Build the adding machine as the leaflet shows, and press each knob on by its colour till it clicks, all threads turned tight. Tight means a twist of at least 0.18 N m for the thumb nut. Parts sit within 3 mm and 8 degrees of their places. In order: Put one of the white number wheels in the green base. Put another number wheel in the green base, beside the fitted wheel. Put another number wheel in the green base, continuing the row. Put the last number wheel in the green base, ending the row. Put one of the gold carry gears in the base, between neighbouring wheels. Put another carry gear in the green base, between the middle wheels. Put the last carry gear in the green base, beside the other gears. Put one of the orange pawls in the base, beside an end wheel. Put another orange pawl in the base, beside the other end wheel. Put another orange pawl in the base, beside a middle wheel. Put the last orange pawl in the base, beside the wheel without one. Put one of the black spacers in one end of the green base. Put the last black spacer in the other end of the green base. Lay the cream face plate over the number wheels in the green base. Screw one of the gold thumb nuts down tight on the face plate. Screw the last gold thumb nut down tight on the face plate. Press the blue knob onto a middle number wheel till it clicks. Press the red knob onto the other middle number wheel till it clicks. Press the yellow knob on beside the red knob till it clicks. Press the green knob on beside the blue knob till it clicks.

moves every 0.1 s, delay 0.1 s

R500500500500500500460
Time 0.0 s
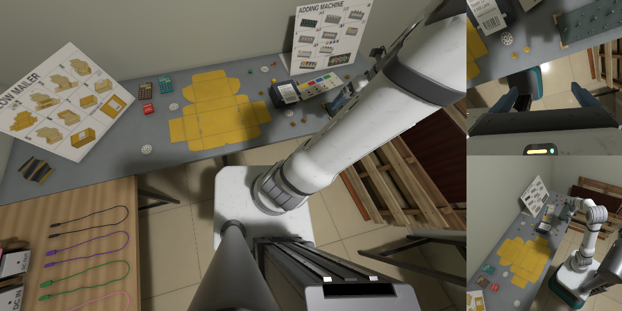C570 R607619344501600500600499502110e553509287

R498502502500500500460
R494506505501499501460
R488512510501497501460
R482518515502496500460
R476524520503495500460
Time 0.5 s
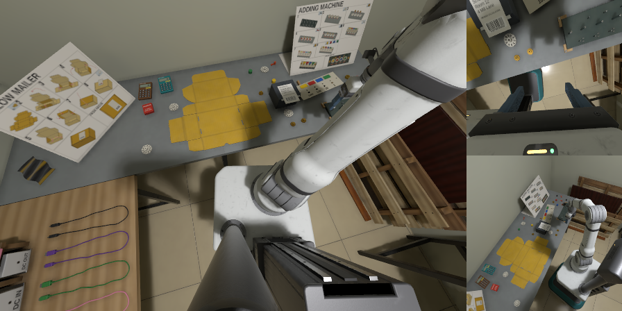C570 R604623348500600502600500505081e553510289

R471529523503494501460
R470531525504493501465
R470531525504493500500
R469531525504493500500
R469531525504493501500
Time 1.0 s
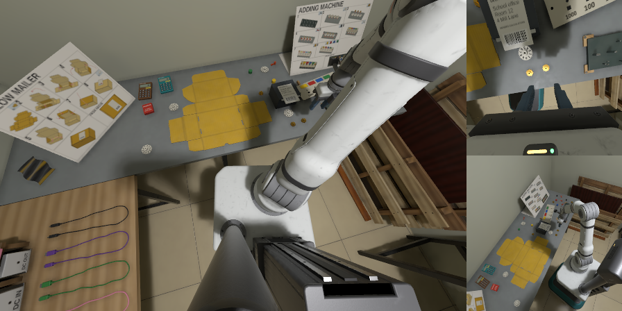C570 R588639360499600507599500516036e555513299

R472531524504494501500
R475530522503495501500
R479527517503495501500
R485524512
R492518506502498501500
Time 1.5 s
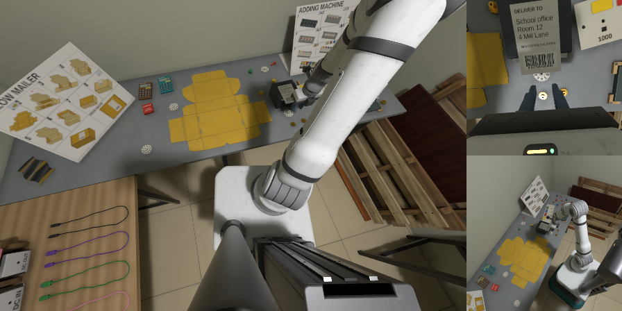C570 R573657372497599513596500527032e555521317

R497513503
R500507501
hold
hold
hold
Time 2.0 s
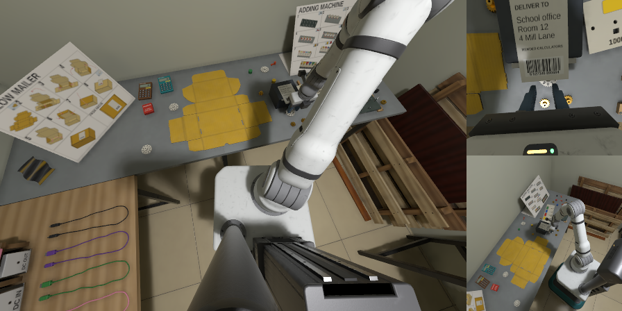C570 R573661373496599514596500528032e556523320

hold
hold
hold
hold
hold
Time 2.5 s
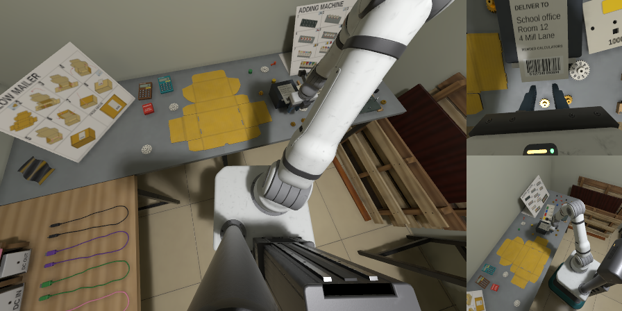C570 R573661373496599514596500528032e556523320

R502500500500497500497
R505501501500493500497
R510502501500488500500
R513502502500483500500
R516503504500478500500
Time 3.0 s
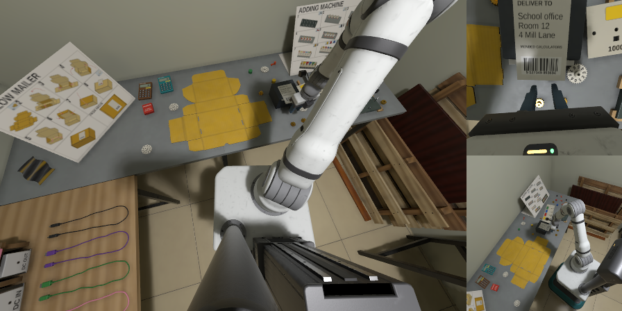C570 R576661373494599513591500541029e558524320

R517503507500476500500
R516503510501477501500
R513503512501478501500
R511502512501482501500
R508502510501486501500
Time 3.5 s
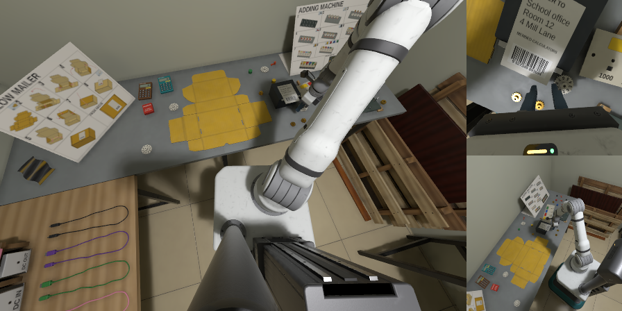C570 R584663378488599510566501575029e564528324

R506501507501490500500
R504500504501494500500
hold
R501500500500499500500
R500500500
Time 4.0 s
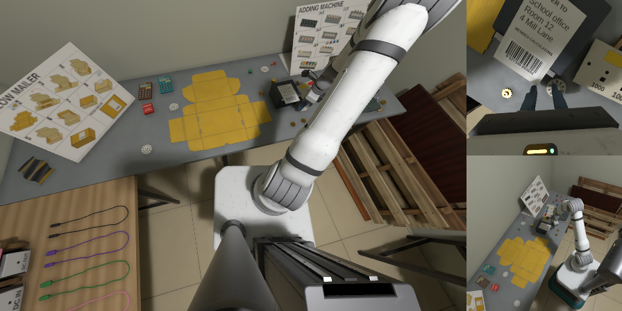C570 R586663381486599509556500583029e567531326

hold
hold
hold
R503500502499500498496
R506501504498501496500
R510503507496501493500
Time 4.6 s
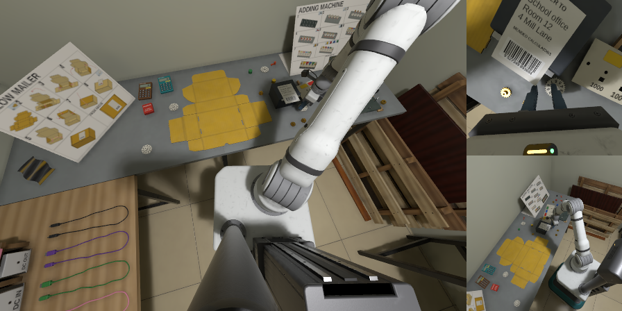C570 R587663382488599508556500583025e567531326

R512504509494500491500
R511506508494500493500
R508508505496500495500
R504509502
R500509501
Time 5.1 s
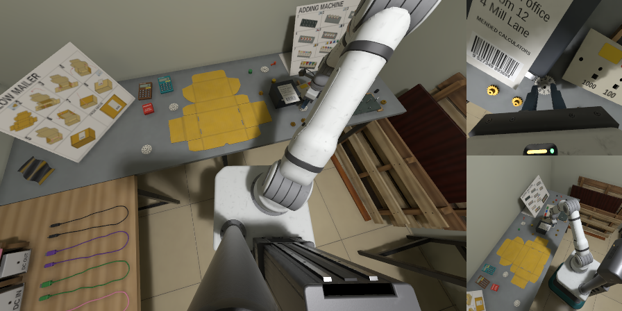C570 R592667385500600500556500583025e566535332

R500508500
R500506499
R500503500
hold
R500500500
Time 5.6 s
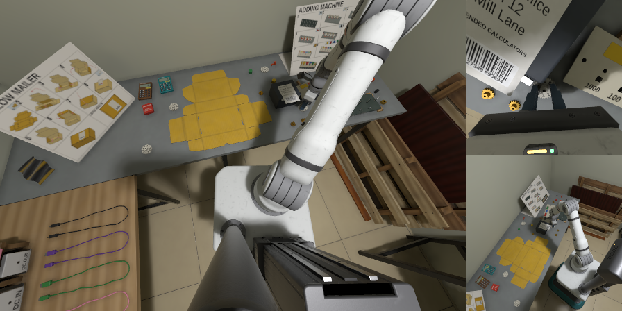C570 R592670385500600500556500583025e567537334

R500500500500500500475
hold
hold
hold
hold
hold
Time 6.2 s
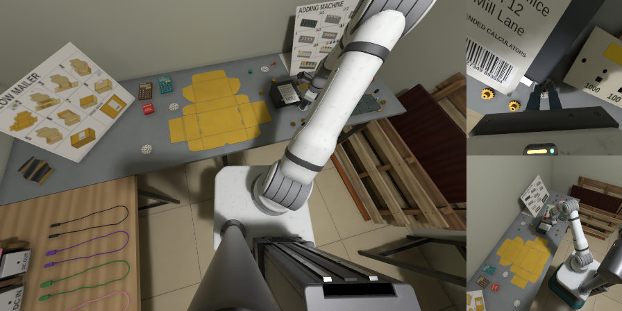C570 R592670385500600500556500583015e567537334

R500494499
R500486499
R502474500500501500500
R506466500500502500500
R519465498500506500500
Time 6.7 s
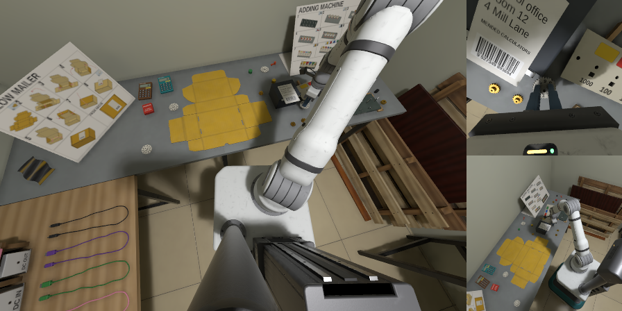C570 R593662385500600500557500582015e566534331

R533469497500510500500
R544479496500513500500
R548488496500515500500
R550496495500516500500
R551499495500516499500
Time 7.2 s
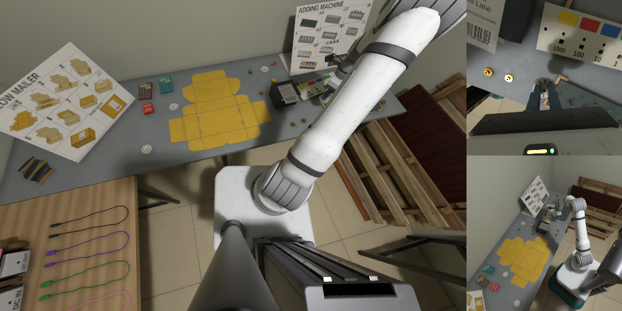C570 R613650383500600500574500568015e571531324

R548502496500515499500
R544504497500514500500
R536507497500511500500
R527509497500508499500
R515509498500505499500
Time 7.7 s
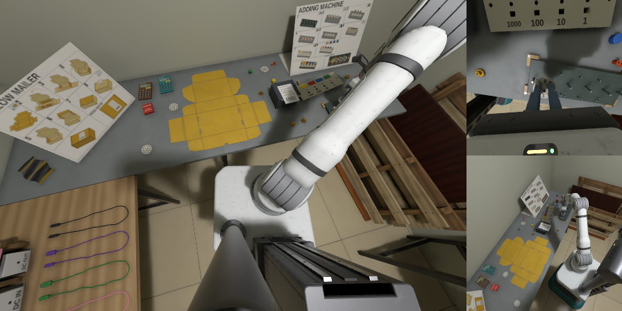C570 R636652381499600500588500547015e584539324

R506508500
R501505500
hold
hold
hold
hold
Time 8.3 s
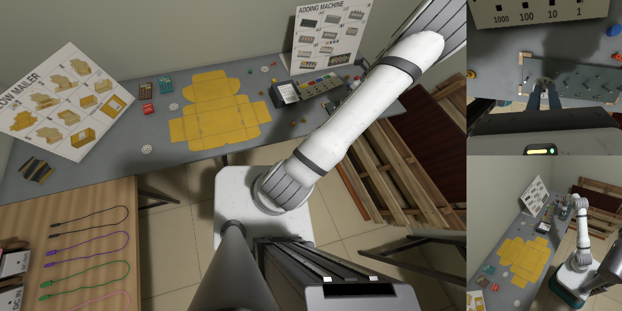C570 R639655381500600500589500545015e587542325

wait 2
R500502500
R500505501
R500506501
R500506500
R500505499
R500504499
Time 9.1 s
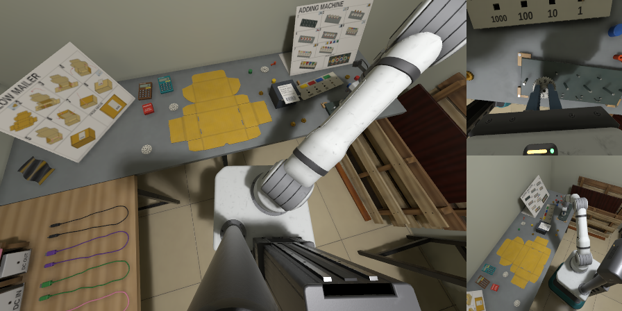C570 R639657381500600500589500545015e588543325

R500504500
R500504500
hold
hold
hold
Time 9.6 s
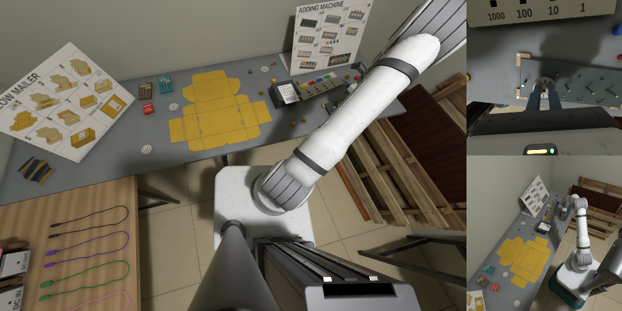C570 R639659381500600500589500545015e588544326

R500504500
R500508500
R500513500
R500514500
R500512500
R500507500500500500510
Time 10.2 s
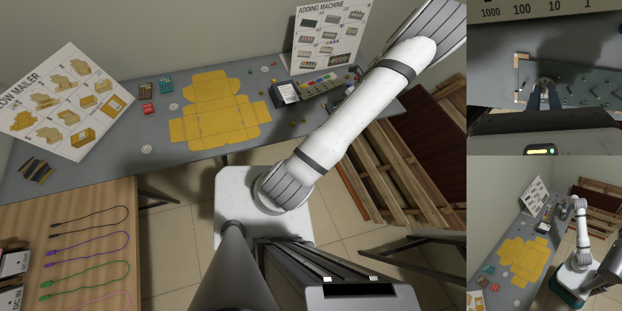C570 R639664381500600500589500545015e590547327

R500503500500500500509
hold
hold
hold
hold
R500494500
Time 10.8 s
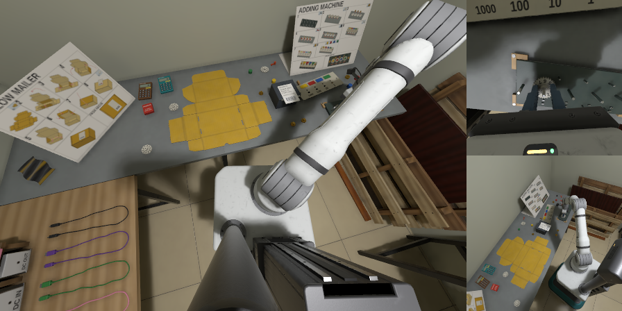C570 R639667381500600500589500545024e590548328

R500486500
R498473500
R493464502500501500500
R479465506500502500500
R465472511499504500508
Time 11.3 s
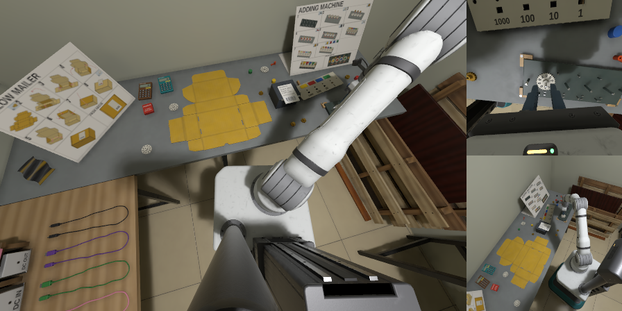C570 R635652382500600500590500543024e584540325

R456482514499505500500
R451491515500505500500
R450497515500505501500
R450499516500505501500
R451500518500505500500
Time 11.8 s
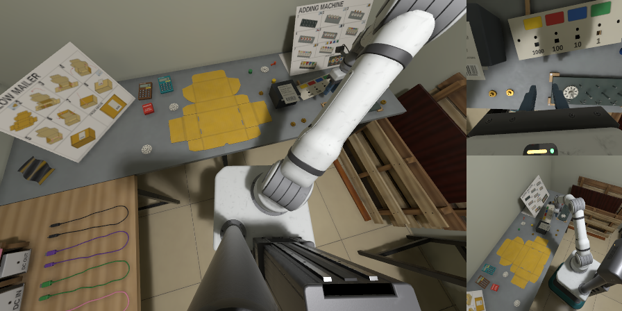C570 R612647390500600500594500535032e573533326

R451499520500505500500
R453500522500506500500
R455500525500506500500
R457500529500505501500
R458500532500505501500
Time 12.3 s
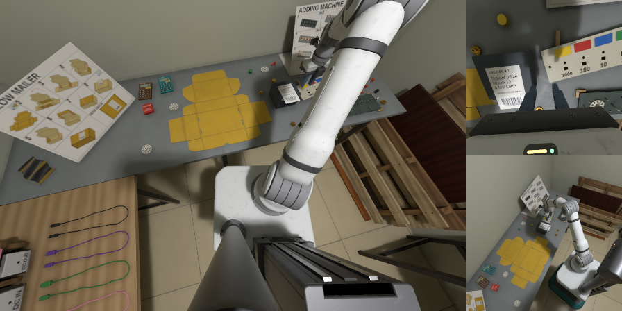C570 R586647402501600500597499525032e560532331

R461500535500506500500
R464500538500506500500
R467500540500505500500
R469500542500505501500
R471500544501505501500
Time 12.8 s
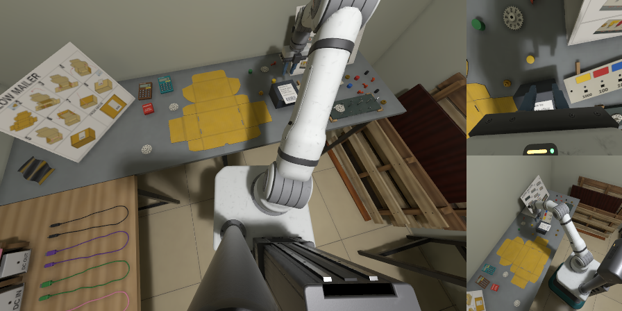C570 R566647422501600499599500515032e550540342

R472501545501505500500
R473503545500505500500
R474507544500505500500
R477515540501505500500
R480522533501504500500
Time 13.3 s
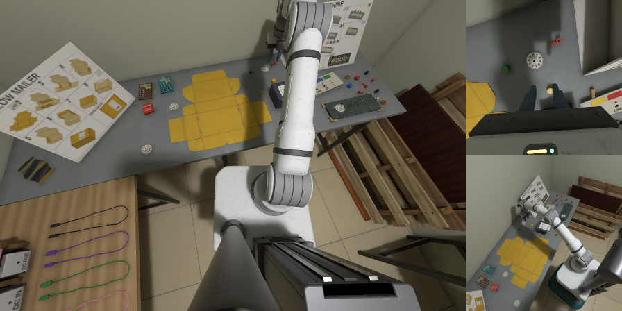C570 R551650446500600499600500505032e543560357

R487525522
R493525512501501500500
R498519504
R500512501
R500505500
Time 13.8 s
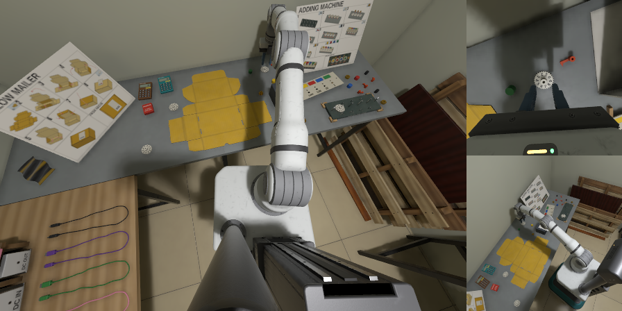C570 R546662455500600500600500502032e540579364

hold
hold
hold
R501500500
hold
hold
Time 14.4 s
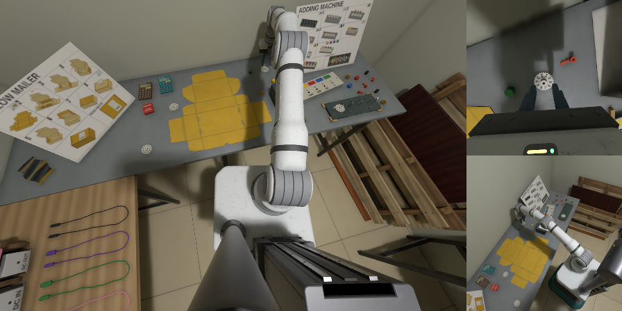C570 R546662455500600500600500502032e540580365

hold
R499503501500500500493
R499507501
R499510501
R500510501
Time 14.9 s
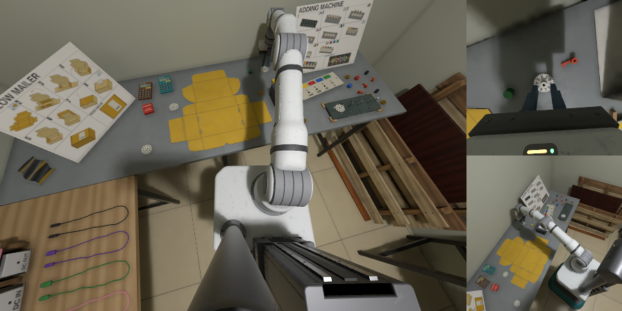C570 R545665455500600500600500502025e540582365

R500510501
R500509500
R500507500
R500506500
hold
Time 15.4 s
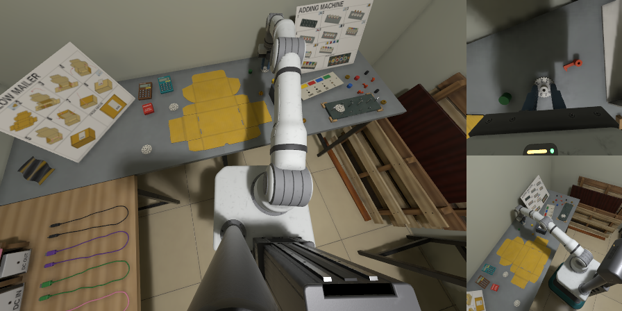C570 R545670455500600500600500502025e540585366

hold
R500500500500500501475
hold
hold
hold
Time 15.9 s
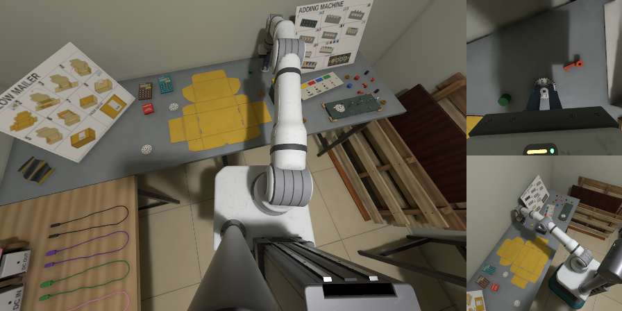C570 R545670455499600500600501502015e540586366

hold
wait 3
R500493499
R500484499
R501470500
R503459499
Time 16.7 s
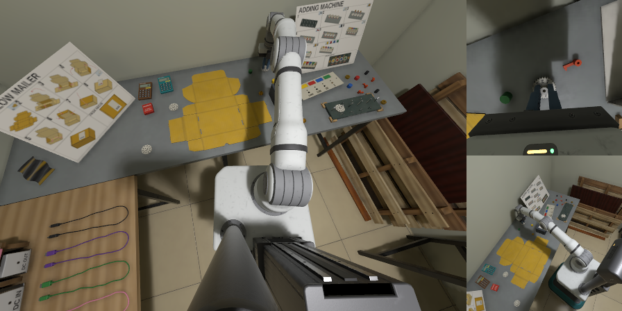C570 R545667455499600500600501502014e540583365

R509452497500501500500
R516450494500502500500
R527456490499503500500
R537466487499504500500
R546479484500505500500
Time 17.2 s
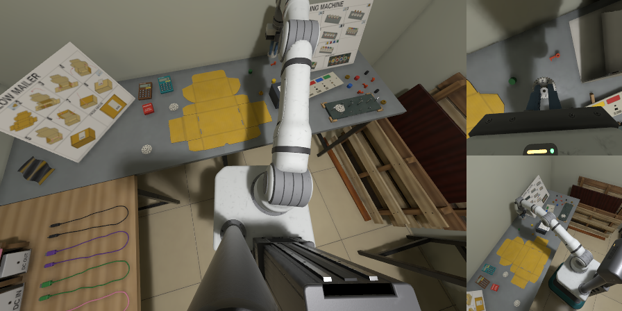C570 R553643453500600500600500500014e544570361

R550490483500505500500
R552496482500505499500
R552499482500506499500
R551499480500506500500
R550500478500506500500
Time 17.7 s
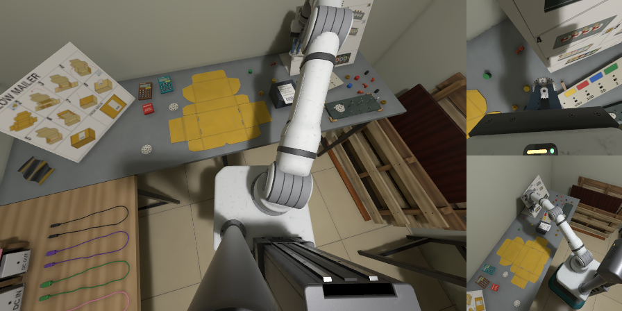C570 R580637444500600500599500490014e557561355

R549500476500506500500
R548500474500505500500
R547500472499505500500
R546499469499506499500
R544499466500506499500
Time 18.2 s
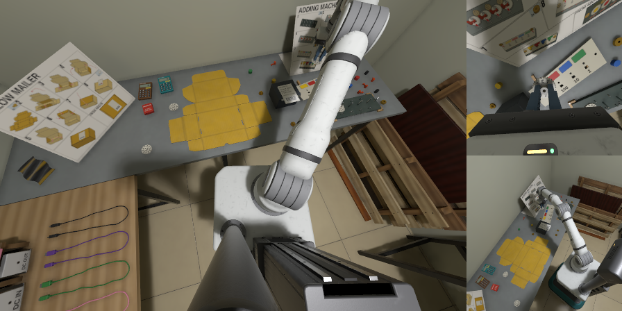C570 R609637429499600500598501478014e572555346

R542499464500506500500
R540500462500506500500
R538500461500506500500
R536499459500506500500
R536500458499506500500
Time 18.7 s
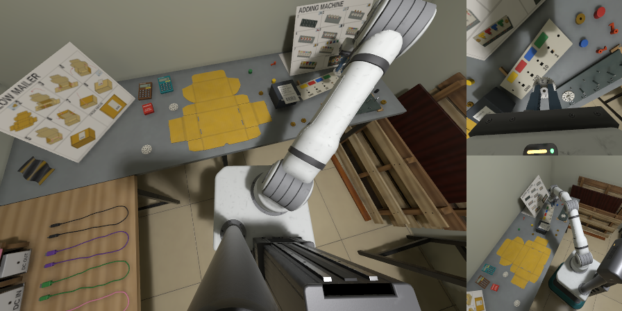C570 R629637411499600500595501468014e580549337

R536505459499505499500
R534510461500505499500
R529520465500505500500
R523529472500504500500
R515533483
